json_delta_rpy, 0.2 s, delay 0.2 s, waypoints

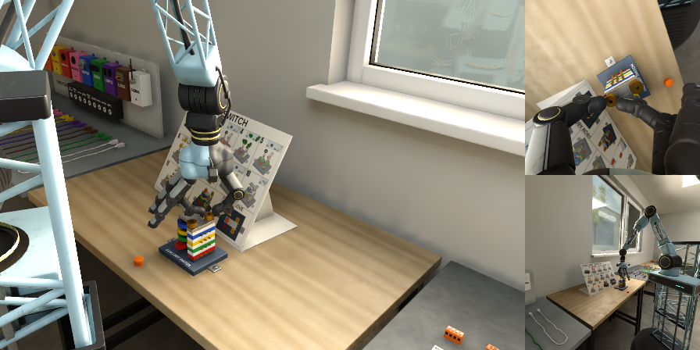R 246 -417 116, 0 0 -100, 20 98 0, 14, tips 0 -22 158, 30 118 163, 0 15 160, -30 117 163. Camera -610 -166 636, 83 -37 -43, -39 -92 3

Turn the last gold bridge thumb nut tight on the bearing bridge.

{"arm": {"position": {"x": 0.3, "y": 0.1, "z": -0.6}, "rotation": {"roll": 0.0, "pitch": 0.0, "yaw": -49.0}, "grip": 0.00, "thumb": {"thumb_x": 0.0, "thumb_y": 7.6, "thumb_z": -3.1}, "index": {"index_x": 0.0, "index_y": -5.7, "index_z": 4.2}, "middle": {"middle_x": 0.0, "middle_y": -9.4, "middle_z": -4.6}, "ring": {"ring_x": 0.0, "ring_y": -4.1, "ring_z": 2.6}}}
